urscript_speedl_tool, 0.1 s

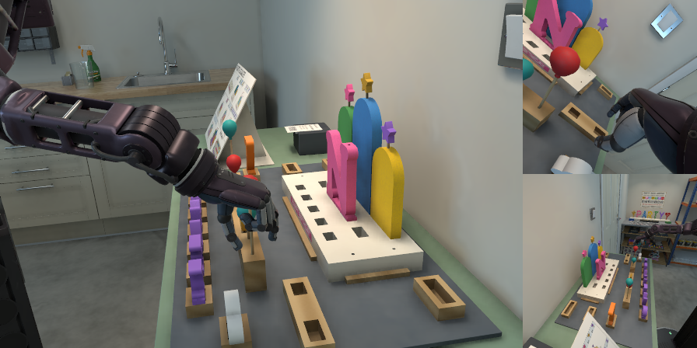R -27 303 549, 14 99 2, 98 -14 14, 23, tips 12 15 105, 13 64 106, 5 36 63, -9 34 55, -18 32 50. Base. Camera 463, -2 36 93, 100 6 0

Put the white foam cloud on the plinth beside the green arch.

speedl(in_tool([-0.059, -0.094, 0.101, 0.00, 0.00, 0.00]), a=5)
rq_move(182)
set_thumb([0.000, 0.000, 0.000])
set_index([0.000, 0.000, 0.000])
set_middle([0.000, 0.000, 0.000])
set_ring([0.000, 0.000, 0.000])
set_little([0.000, 0.000, 0.000])
set_base([0.000, 0.000, 0.00])
